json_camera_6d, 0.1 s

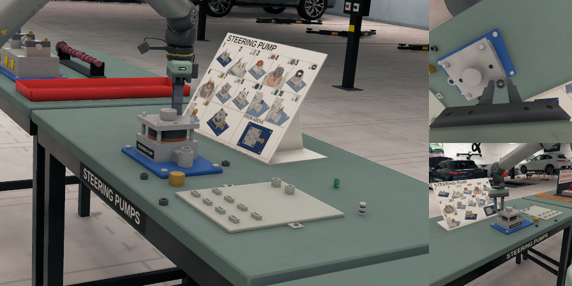R -92 -84 1701, -7 96 26, -18 -26 95, 28. Base. Camera 460, 7 -96 -25
{"arm": {"position": [-0.092, -0.084, 1.701], "rotation": [-0.982, -0.019, -0.188, -0.177, -0.264, 0.948], "gripper": 0.028}, "base": [0.000, 0.000, 0.000]}

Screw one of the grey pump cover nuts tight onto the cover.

{"arm": {"position": [-0.092, -0.084, 1.702], "rotation": [-0.978, -0.014, -0.208, -0.197, -0.264, 0.944], "gripper": 0.000}, "base": [0.000, 0.000, 0.000]}
